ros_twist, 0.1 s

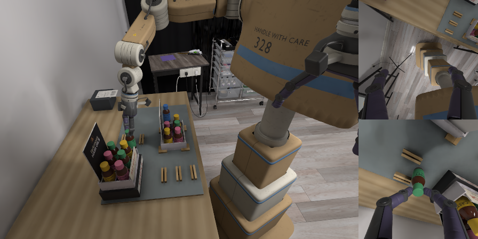R 517 -280 107, 26 0 -97, -2 100 0, 18, tips 0 -18 146, 0 17 146. L 242 192 376, 0 0 -100, 0 -100 0, 126, tips 0 75 146, 0 -74 147. Base. Camera 564 300 591, -34 -70 -63, -88 47 -4

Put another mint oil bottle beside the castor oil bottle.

right_twist: {linear: {x: -0.008, y: -0.008, z: 0.091}, angular: {x: 0.00, y: 0.00, z: 0.00}}
right_gripper: {position: 0.003}
right_thumb: {thumb_x: 0.000, thumb_y: 0.000, thumb_z: 0.000}
right_index: {index_x: 0.000, index_y: -0.014, index_z: -0.004}
left_twist: {linear: {x: 0.004, y: -0.001, z: -0.001}, angular: {x: 0.00, y: 0.00, z: 0.00}}
left_gripper: {position: 0.126}
left_thumb: {thumb_x: 0.000, thumb_y: 0.000, thumb_z: 0.000}
left_index: {index_x: 0.000, index_y: 0.000, index_z: 0.000}
cmd_vel: {linear: {x: 0.000, y: 0.000}, angular: {z: 0.00}}
